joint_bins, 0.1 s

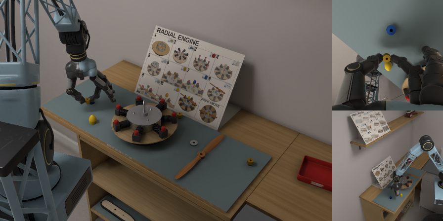R joints -21 27 -8 122 -1 31 76, 593 117 981, 3 -7 -100, 48 -87 8, 17, tips 0 -24 175, 30 95 176, 0 16 178, -30 94 176. Torso joints 560. Base. Camera -526 -553 1844, 77 24 -59, 31 -95 1

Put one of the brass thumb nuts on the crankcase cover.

137 122 132 131 126 129 110 3 128 128 128 128 128 128 128 128 128 128 128 128 128 128 128 128
